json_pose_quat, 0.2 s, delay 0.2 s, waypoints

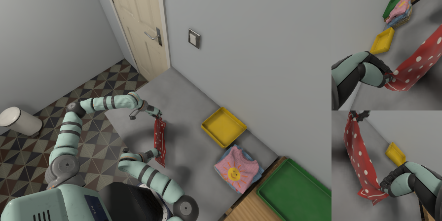R 391 111 137, 5 -1 -100, 99 -13 5, 0, tips 11 37 103, 17 43 105, 2 43 104. L 534 289 137, 4 -4 -100, -73 68 -6, 0, tips 11 -38 102, 17 -46 105, 3 -45 104. Base. Camera 394 -127 983, 22 43 -88, 78 -61 -11
{"right": {"position": [0.391, 0.111, 0.137], "rotation": [0.019, 0.750, 0.661, 0.018], "gripper": 0.000, "thumb": [0.011, 0.037, 0.103], "index": [0.017, 0.043, 0.105], "middle": [0.002, 0.043, 0.104]}, "left": {"position": [0.534, 0.289, 0.137], "rotation": [0.013, -0.402, 0.915, -0.026], "gripper": 0.000, "thumb": [0.011, -0.038, 0.102], "index": [0.017, -0.046, 0.105], "middle": [0.003, -0.045, 0.104]}, "base": [0.000, 0.000, 0.000]}

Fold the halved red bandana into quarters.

{"right": {"position": [0.390, 0.112, 0.161], "rotation": [0.019, 0.746, 0.665, 0.018], "thumb": [0.016, 0.059, 0.091], "index": [0.016, 0.026, 0.096], "middle": [0.004, 0.036, 0.101]}, "left": {"position": [0.533, 0.289, 0.162], "rotation": [0.012, -0.393, 0.919, -0.025], "thumb": [0.015, -0.057, 0.092], "index": [0.017, -0.029, 0.097], "middle": [0.004, -0.039, 0.101]}}
